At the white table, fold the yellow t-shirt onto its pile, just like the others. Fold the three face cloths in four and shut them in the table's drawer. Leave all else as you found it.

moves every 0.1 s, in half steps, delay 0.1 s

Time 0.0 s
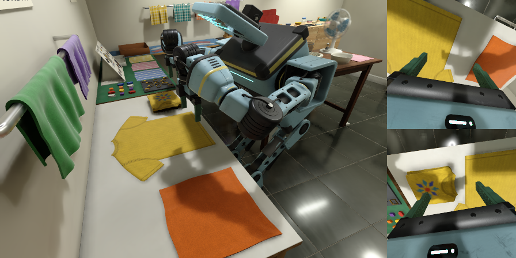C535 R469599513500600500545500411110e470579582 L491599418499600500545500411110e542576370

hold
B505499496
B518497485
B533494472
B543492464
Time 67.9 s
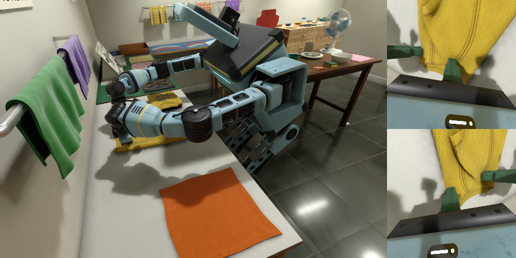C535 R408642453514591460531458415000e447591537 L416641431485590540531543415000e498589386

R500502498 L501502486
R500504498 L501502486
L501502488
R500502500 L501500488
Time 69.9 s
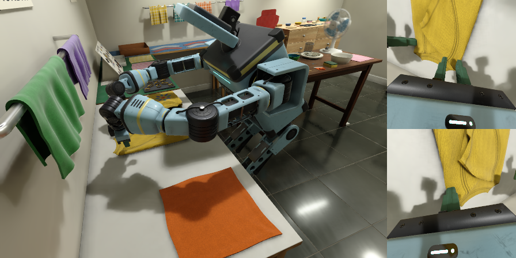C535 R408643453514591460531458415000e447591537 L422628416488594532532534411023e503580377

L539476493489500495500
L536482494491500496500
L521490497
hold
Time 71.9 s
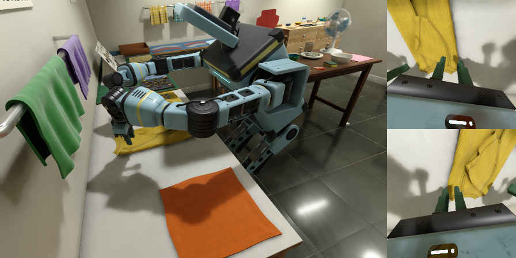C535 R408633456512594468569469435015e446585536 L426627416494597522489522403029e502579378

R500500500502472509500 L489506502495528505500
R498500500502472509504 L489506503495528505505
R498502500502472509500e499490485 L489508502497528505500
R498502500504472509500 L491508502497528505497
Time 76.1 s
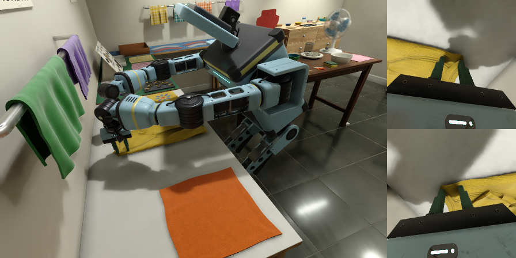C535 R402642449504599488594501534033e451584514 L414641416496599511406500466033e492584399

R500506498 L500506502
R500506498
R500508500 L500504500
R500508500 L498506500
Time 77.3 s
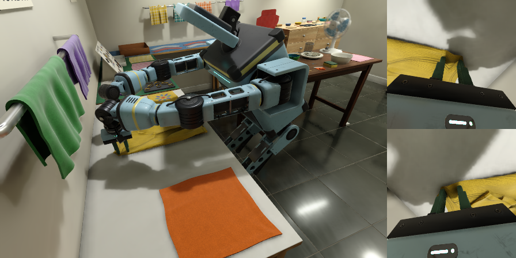C535 R403643449504599488594500534025e451585514 L414642417496599511406499466026e492585399

R502508500500500500497 L502506500500500498497
R502508500 L504506501
R502508500500500500496 L504508501500500500496
hold
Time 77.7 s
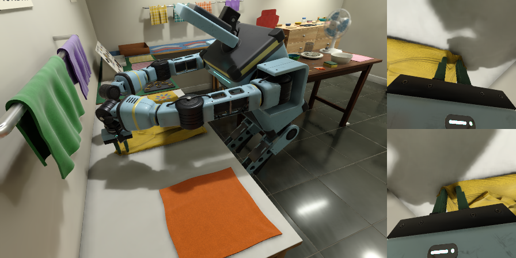C535 R404643449504599488594500534019e451585515 L414642417496599511406500466019e493585399

R502508500500500500497 L502506500500500500497
R504508501 L504506501
R504508501500500500496 L504508501500500498496
hold
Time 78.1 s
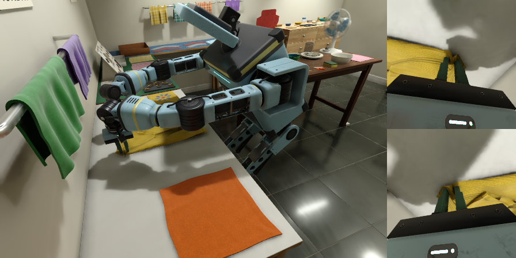C535 R404643449504599488594501534013e450585516 L415642417496599511406500466013e493585397

R501510502500502500497 L502506500500500500497
L504506501
R504508501500500500497 L504508501500500500497
hold
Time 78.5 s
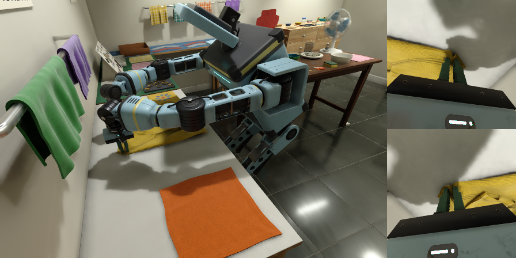C535 R405643449503599488594501533006e450585517 L416642417496599511406500466007e494585396

R501510502500500498497 L502506499500500498497
R503510503 L504506499
R504508501 L504508501
R504508501
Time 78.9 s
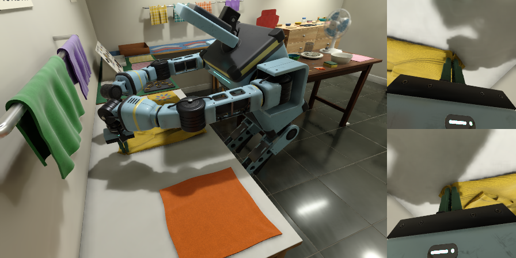C535 R405643449504599488594500534004e450585517 L416642417496599511406500466005e494586396

L504506501
R501510502
hold
L500508498
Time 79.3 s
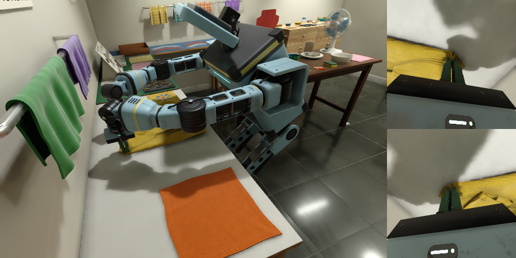C535 R406643449504599488594500534004e450585518 L417642418496599511406500466005e494586395

R500508502
hold
R500508502502500500500
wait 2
R503494503 L506492501
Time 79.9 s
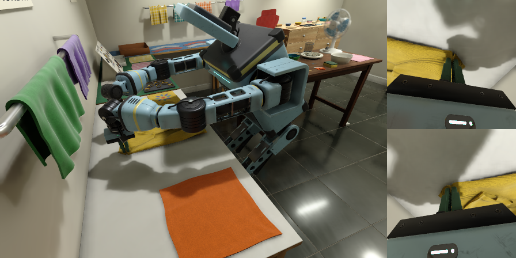C535 R406643449504599488594501534004e450585518 L417642418496599511406500466005e494586395

R507478504 L510478502500500500500
R511466507 L512466503
R513460507 L516462504
R513460507 L517462506
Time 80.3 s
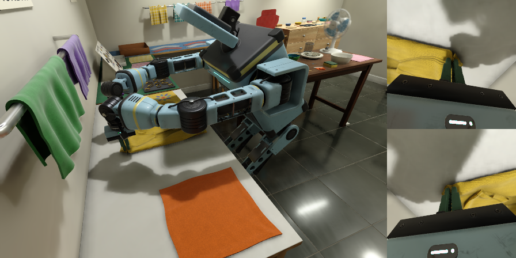C535 R407639450504599489594500534004e449583520 L418638418496599511406500466005e495584392

R515462508500498498500 L517462504
R519460507 L519460507
R522456510 L523458508
R526456510 L526456510
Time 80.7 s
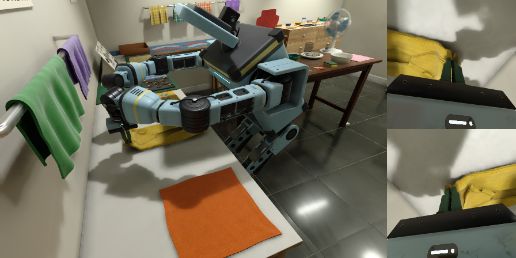C535 R410630452504599489594500534004e448580524 L422630419496599511406500466005e497581387

R530456511e496474526 L531456509e514474475
R532456512e496472526 L534456512
R536458513 L536456513
R542458514 L540460514
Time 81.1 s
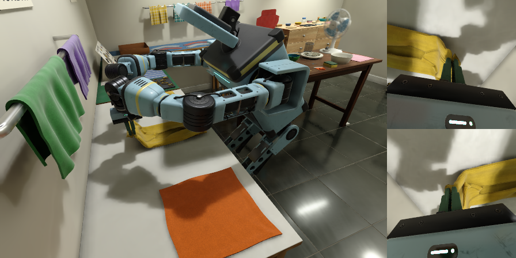C535 R418619454504599489594500534004e446574531 L429619422496599511406500466005e501575381

R545460517 L544460515
R549462518 L550462516500500500500
R551466520 L551466519
R551474520 L553472519
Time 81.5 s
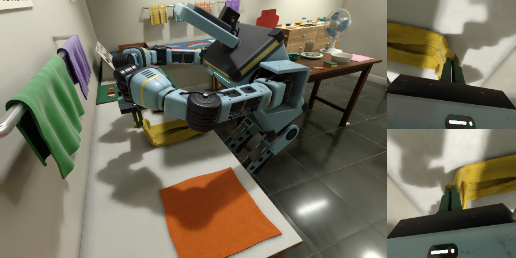C535 R428611458504599488594500534004e446570538 L439611426495599511406499466005e504572375

R553480519502500500500e500488525 L553480519
R555486519e502486527 L555486519e517490479
R555488519 L555488519e517488481
R555492521 L553492519
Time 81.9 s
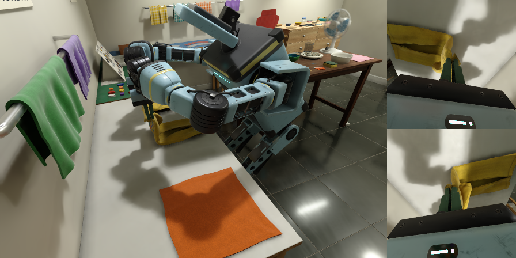C535 R439607462503599489594501534004e446568544 L451607430495599512406500466005e508570371

R551494520 L552496517
R547500518 L549500518
R545504517 L546504515498500500500
R541508516 L540508514
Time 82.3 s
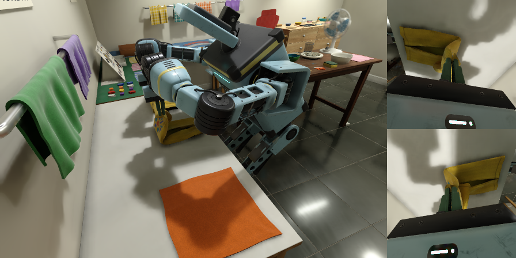C535 R449606465504599489594500534004e446568547 L461606433496599512406500466005e510570368

R537512515 L538512513
R536516513 L536516513
R534518512e501500513 L534518512
R534520512 L532520512
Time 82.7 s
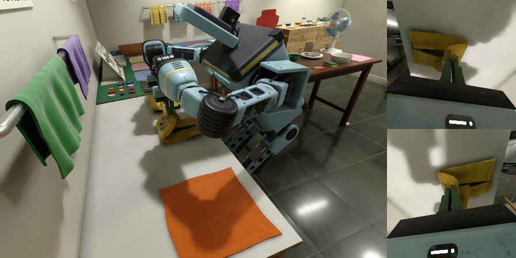C535 R457608469504599489594500534004e446569550 L469608436495599511406500466005e512571367

R530520511 L530518511
R519514507 L519514507
hold
L500500500
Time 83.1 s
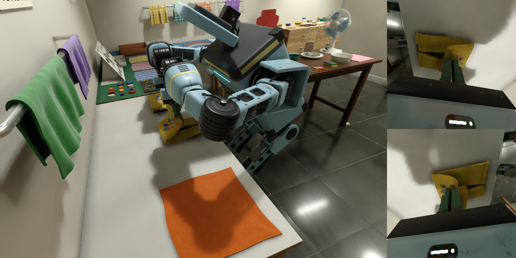C535 R464612471504599489594500534004e447570552 L475612439496599511406500466005e513572365

hold
hold
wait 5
R509506504 L512506503
R520512509 L521510507
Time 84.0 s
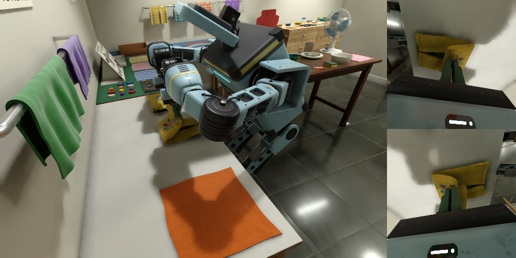C535 R464612471504599489594500534004e446570552 L475612439496599511406500466005e513572365

R528514511 L526514510
R528516511 L528516511
R528520511 L531520509
R530522511 L533522510e503506497
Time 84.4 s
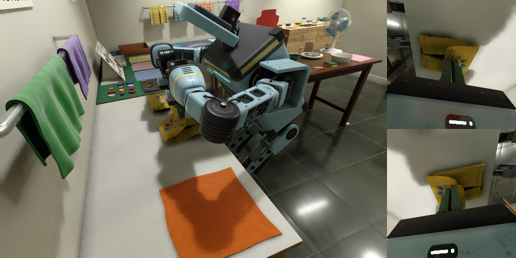C535 R469615472504599489594500534004e446571553 L480615441496599511406500466005e513574365

R532526512 L532526512e503502495
R532528512 L532528512e500510500
R530530511 L530528511e500514500
R528532511 L528532511
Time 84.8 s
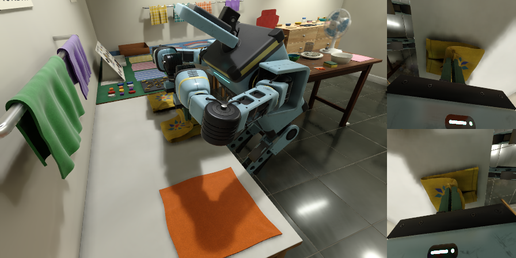C535 R475620475504599489594500534004e446574553 L487620443496599511406500466005e514576364

R526532510 L526534510
R524532510 L525532508
R521532507e498512501 L521530507
R517530506 L519530507
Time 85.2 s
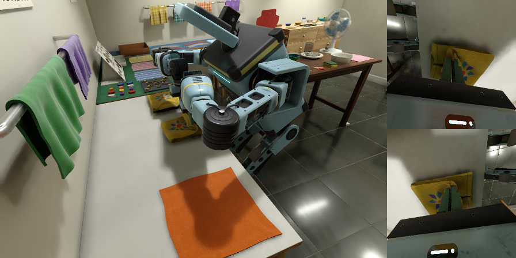C535 R482628477504599489594500534004e446579553 L493628445496599511406500466005e514581364

R515528506 L515528506
R511524505 L511524505
R507516504 L508516502
hold
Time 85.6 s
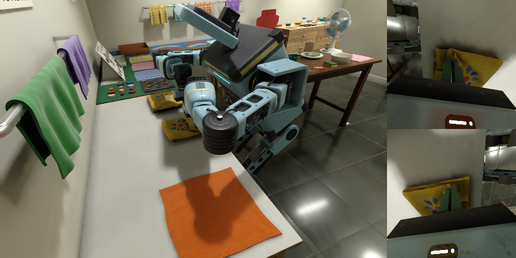C535 R485633478504599489594500534004e446581553 L496633446496599512406500466005e514584364

hold
L500500500
L500500500500498500500
hold
R496502499 L496502499
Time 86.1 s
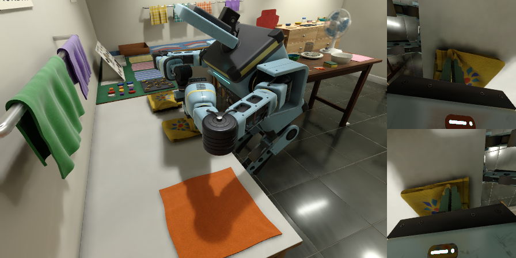C535 R485634478504599489594500534004e446581553 L497634447496599512406500465005e514584364

R492504498500502500500 L491506496
R488506497 L489508495
R487508495 L487508495
R489508495 L489506495
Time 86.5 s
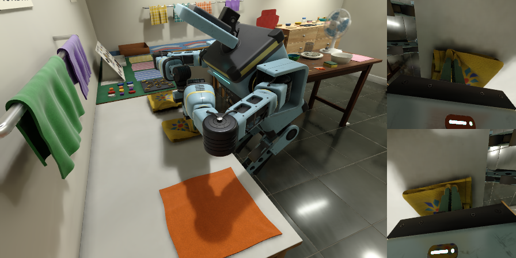C535 R483635478504599489594500534004e446582553 L495635446496599512406500465005e514585364

R490506498500500502514 L491506496500500500514
R494502499500500502505 L497504497500500500504
R500500500500500500507 L500500500500500500507
R504498501 L502498500
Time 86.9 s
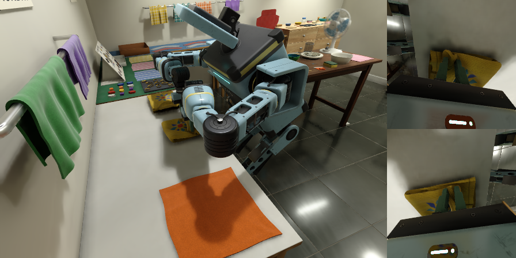C535 R481636477504599489594500534011e446583553 L493636445496599512406500465011e514585364

R504496501500500500508 L502498500500500500513
L504498501
R502496500 L504496501
R502486500500500498500 L502486500
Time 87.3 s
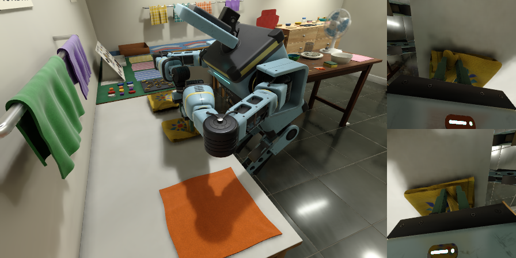C535 R482635477504599489594500534024e446582553 L494635445496599512406500465024e514585364

R500476500 L500476500500500498500e500480498
R498470501501500496500 L499470498501500496500
R496470501501498494500 L497468497501500494500
R494472501501498494500 L495472497501500494500
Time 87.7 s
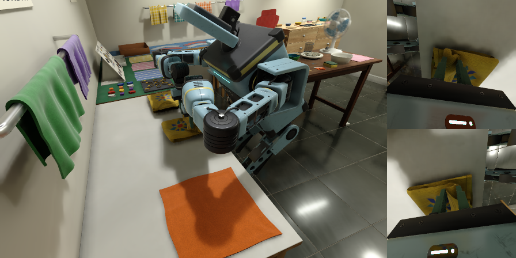C535 R482630478506599489594498534024e446580554 L494630445498599512406502465024e514582364

R490472498501500494495 L491474496501502494495
R484476496504500493500 L487476493504502493500
R481480495504498493491 L481480491504502493493
R477486492502498492500 L476486488502500492500
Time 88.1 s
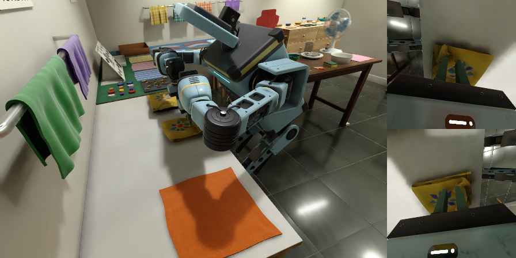C535 R479624477511599491594493534014e446577554 L492625444503599514406508466015e515579363

R473490491502500492497 L474488490502500492497
R471492491503500495500 L474492490503500495500
R475494492503500495500 L476496490503502495500
R485498494 L485498492
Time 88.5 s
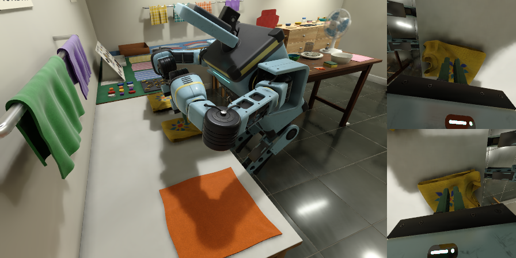C535 R474622475516598493593487535011e446577554 L486622442508598516406513467011e515579364

R494500499
hold
hold
hold
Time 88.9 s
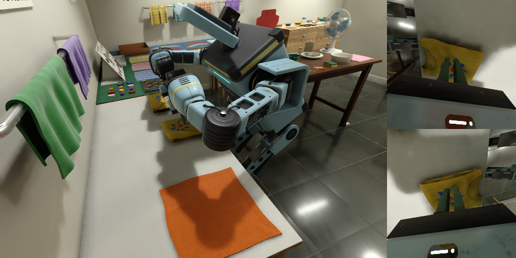C535 R472622475517598493593486535011e446577554 L485622441509598516406514468011e514579364

hold
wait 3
R500502500e501490504 L500502500
hold
Re501492502 Le502488500
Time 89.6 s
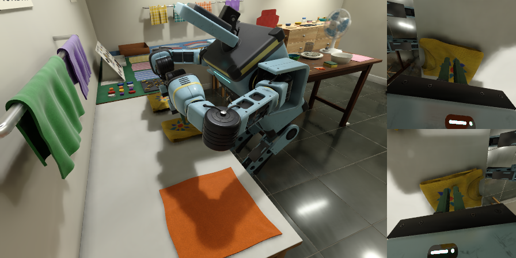C535 R472622475517598493593486535011e446577554 L485622441509598516406514468011e515579364

Re503492503 Le504486501
Re503486503 L500500500e506484501
Re505484503 Le506484501
R500504500e505484503 Le506482501
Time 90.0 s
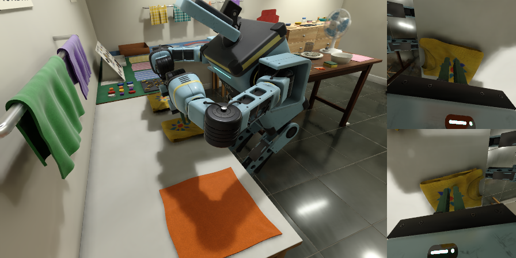C535 R472622475517598493593486535011e447574554 L485622441509598516406514468011e515576364

Re505480503 Le505478503
Re505480503 Le505480503
Re506480501 Le505480503
Re506482501 Le505482503
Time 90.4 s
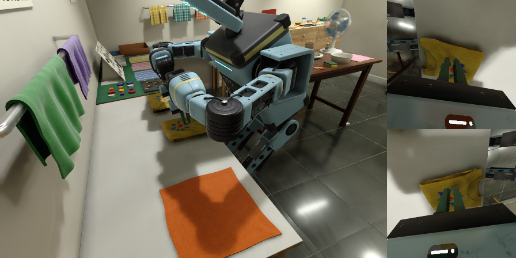C535 R472622475517598493593486535011e448569555 L485622441509598516406514468011e517571364

Re508482502 Le505482503
Re508478502 L500500502e507480506
Re510474502 L500500502e507476506
R500500498e510474500 Le509472506
